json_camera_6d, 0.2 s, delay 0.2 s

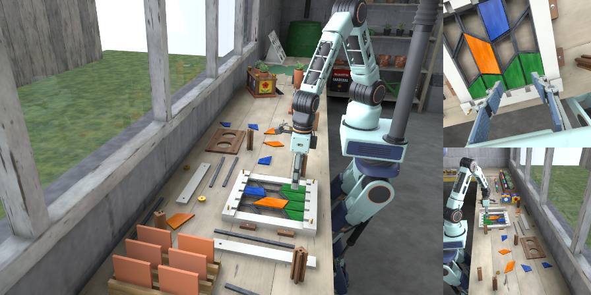R 262 109 1206, -1 90 43, 28 -41 87, 65. Base. Camera 708, 1 -90 -43
{"arm": {"position": [0.262, 0.109, 1.206], "rotation": [-0.961, -0.132, 0.244, 0.277, -0.411, 0.869], "gripper": 0.065}, "base": [0.000, 0.000, 0.000]}

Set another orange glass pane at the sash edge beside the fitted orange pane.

{"arm": {"position": [0.245, 0.025, 1.269], "rotation": [-0.879, -0.216, 0.425, 0.477, -0.376, 0.794], "gripper": 0.065}, "base": [0.000, 0.000, 0.000]}
